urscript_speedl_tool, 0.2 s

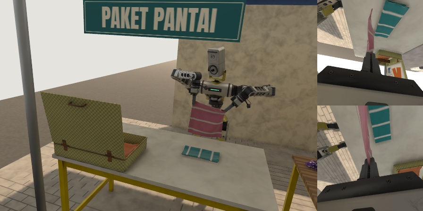R 296 446 1642, 0 100 0, -33 0 -95, 4. L 527 463 1562, -61 77 21, -33 0 -95, 3. Base. Camera 808, 2 28 96, 100 -6 0

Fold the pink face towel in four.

speedl(in_tool([0.000, 0.000, 0.000, 0.00, 0.00, 0.00]), a=5) # right
rq_move(242) # right
speedl(in_tool([0.000, 0.000, 0.000, 0.00, 0.00, 0.00]), a=5) # left
rq_move(251) # left
set_base([0.000, 0.000, 0.00])
